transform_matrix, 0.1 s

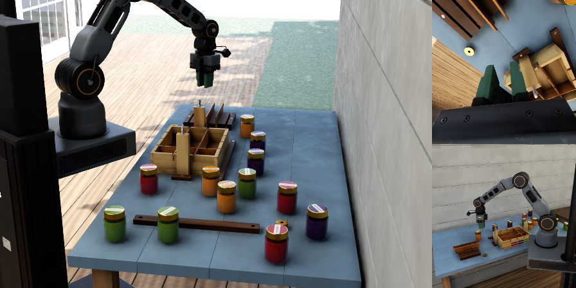R 534 -47 989, -1 0 -100, 12 -99 0, 20. Base. Camera -872 -1470 1492, 67 65 -34, 70 -72 1
matrix: 0.993 0.119 -0.008 0.534 0.118 -0.993 -0.003 -0.047 -0.008 0.002 -1.000 0.989; gripper: 0.020
base: 0.000 0.000 0.000

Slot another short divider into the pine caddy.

matrix: 0.962 0.272 -0.001 0.577 0.272 -0.962 0.002 -0.015 0.000 -0.002 -1.000 0.973
